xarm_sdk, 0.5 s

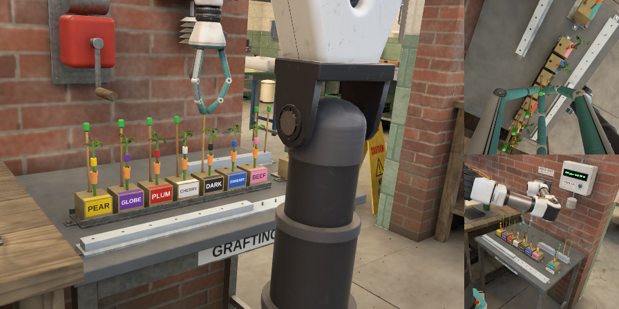R 509 -73 217, 0 0 -100, -99 -12 0, 8, tips 0 -11 199, 8 5 199, -9 5 198. Camera -446 414 401, 83 -49 -27, -50 -86 5
arm.set_servo_cartesian([508.9, -73.3, 217.3, 179.9, 0.0, -83.3])
arm.set_gripper_position(38)
arm.move_thumb(0.0, -11.2, 198.6)
arm.move_index(7.6, 4.6, 198.5)
arm.move_middle(-9.2, 5.5, 198.5)

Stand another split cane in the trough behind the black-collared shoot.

arm.set_servo_cartesian([506.2, -77.4, 199.9, 179.9, 0.0, -83.3])
arm.set_gripper_position(0)
arm.move_thumb(0.0, -7.7, 197.6)
arm.move_index(5.6, 4.1, 198.5)
arm.move_middle(-6.1, 1.8, 196.3)
